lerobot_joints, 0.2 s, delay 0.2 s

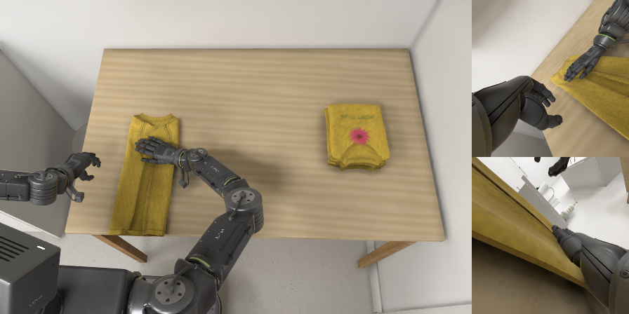R joints 59 29 -97 67 -8 24 68, 553 -15 764, 17 46 -87, 29 82 49, 25, tips 46 87 63, 23 120 81, 4 129 86, -15 122 82, -34 103 72. L joints 98 52 -123 135 24 -61 93, 447 131 912, 14 -4 -99, -96 25 -14, 26, tips 13 -20 105, 18 -59 106, 3 -58 106, -11 -59 102, -23 -61 91. Torso joints 718. Base. Camera 51 -361 1952, 40 6 -91, 6 -100 -4
{"right_j1.pos": 58.8, "right_j2.pos": 28.8, "right_j3.pos": -97.3, "right_j4.pos": 66.5, "right_j5.pos": -8.4, "right_j6.pos": 23.6, "right_j7.pos": 67.8, "right_grip.pos": 31, "right_thumb_x.pos": 46.3, "right_thumb_y.pos": 87.0, "right_thumb_z.pos": 62.6, "right_index_x.pos": 22.8, "right_index_y.pos": 120.1, "right_index_z.pos": 81.2, "right_middle_x.pos": 3.8, "right_middle_y.pos": 128.9, "right_middle_z.pos": 85.6, "right_ring_x.pos": -14.8, "right_ring_y.pos": 121.9, "right_ring_z.pos": 82.1, "right_little_x.pos": -33.8, "right_little_y.pos": 103.1, "right_little_z.pos": 71.7, "left_j1.pos": 97.9, "left_j2.pos": 52.1, "left_j3.pos": -123.0, "left_j4.pos": 135.1, "left_j5.pos": 23.7, "left_j6.pos": -60.6, "left_j7.pos": 92.9, "left_grip.pos": 32, "left_thumb_x.pos": 12.8, "left_thumb_y.pos": -19.9, "left_thumb_z.pos": 104.8, "left_index_x.pos": 17.9, "left_index_y.pos": -58.9, "left_index_z.pos": 105.6, "left_middle_x.pos": 2.9, "left_middle_y.pos": -58.4, "left_middle_z.pos": 105.7, "left_ring_x.pos": -10.7, "left_ring_y.pos": -59.1, "left_ring_z.pos": 102.2, "left_little_x.pos": -23.3, "left_little_y.pos": -60.9, "left_little_z.pos": 91.3, "t1.pos": 718.0, "forward.pos": 0.0, "left.pos": 0.0, "turn_left.pos": 0.0}

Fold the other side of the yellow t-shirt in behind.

{"right_j1.pos": 57.6, "right_j2.pos": 27.9, "right_j3.pos": -96.6, "right_j4.pos": 64.5, "right_j5.pos": -8.4, "right_j6.pos": 24.5, "right_j7.pos": 66.8, "right_grip.pos": 31, "right_thumb_x.pos": 46.3, "right_thumb_y.pos": 87.0, "right_thumb_z.pos": 62.5, "right_index_x.pos": 22.9, "right_index_y.pos": 120.1, "right_index_z.pos": 81.1, "right_middle_x.pos": 3.7, "right_middle_y.pos": 128.8, "right_middle_z.pos": 85.7, "right_ring_x.pos": -14.7, "right_ring_y.pos": 122.0, "right_ring_z.pos": 82.2, "right_little_x.pos": -33.8, "right_little_y.pos": 103.2, "right_little_z.pos": 71.6, "left_j1.pos": 97.9, "left_j2.pos": 52.1, "left_j3.pos": -123.0, "left_j4.pos": 135.1, "left_j5.pos": 23.8, "left_j6.pos": -60.6, "left_j7.pos": 92.9, "left_grip.pos": 32, "left_thumb_x.pos": 12.1, "left_thumb_y.pos": -20.0, "left_thumb_z.pos": 104.9, "left_index_x.pos": 17.9, "left_index_y.pos": -58.7, "left_index_z.pos": 105.5, "left_middle_x.pos": 2.9, "left_middle_y.pos": -58.5, "left_middle_z.pos": 105.7, "left_ring_x.pos": -10.9, "left_ring_y.pos": -59.3, "left_ring_z.pos": 102.4, "left_little_x.pos": -23.2, "left_little_y.pos": -60.9, "left_little_z.pos": 91.3, "t1.pos": 717.9, "forward.pos": 0.0, "left.pos": 0.0, "turn_left.pos": 0.0}
